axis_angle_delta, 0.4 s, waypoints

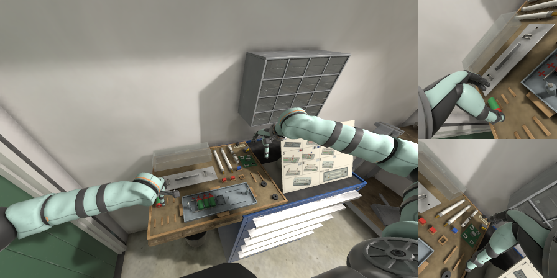R 449 -336 1188, 0 0 -100, 100 0 0, 81, tips 13 -10 103, 20 89 104, 5 90 105. L 411 81 1059, -6 0 -100, -100 0 6, 60, tips 13 -3 105, 20 -76 106, 5 -76 105. Base. Head -14 38. Camera 78 -22 1580, 76 -19 -62, -24 -97 0

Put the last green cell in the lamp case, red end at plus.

right position: 0.0 0.0 0.0; rotation: -0.87 0.49 -0.09 0.1
left position: 1.1 3.2 -2.7; rotation: 0.29 0.96 0.00 0.6; gripper: 6.1; thumb: 0.0 0.0 0.0; index: 0.0 -0.1 0.0; middle: 0.0 0.0 0.0
base: 0.0 0.0 0.0
